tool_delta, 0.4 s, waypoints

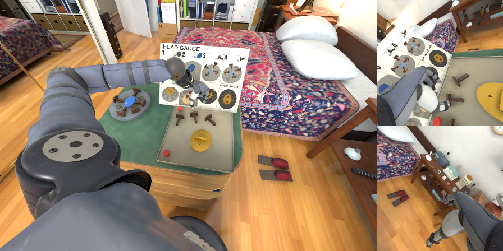R 476 259 163, 0 100 0, 97 0 23, 96, tips 15 -12 123, 21 106 124, 4 106 125, -13 107 122, -28 104 102. L 47 450 503, 0 100 0, -82 0 -58, 33, tips 16 -13 124, 15 -80 126, 7 -44 74, -10 -40 66, -22 -39 59. Base. Camera 553, 0 77 64, 100 0 0

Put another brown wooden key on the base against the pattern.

R500500500500500500500 L534461536500500500501t500499500i500500500m500500500r500500500l501500500 B500500500
